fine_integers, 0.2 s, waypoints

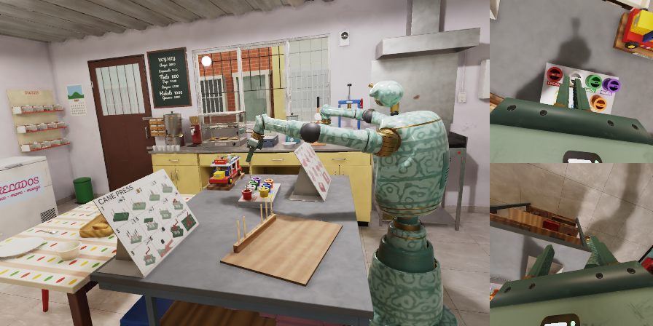R 592 -391 1078, 0 0 -100, -62 -78 0, 69. L 691 400 1096, 39 14 -91, 38 -92 2, 9. Base. Camera -239 1610 1413, 61 -77 -21, -79 -61 -7
59221,-39144,107771,-29628,10381,42,6942,69052,39965,109620,-29493,-5916,-6387,869,0,0,0

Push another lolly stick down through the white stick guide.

59209,-39164,107740,-29618,10380,56,6942,70841,37652,108396,-29374,-6158,-6461,0,5,0,-3
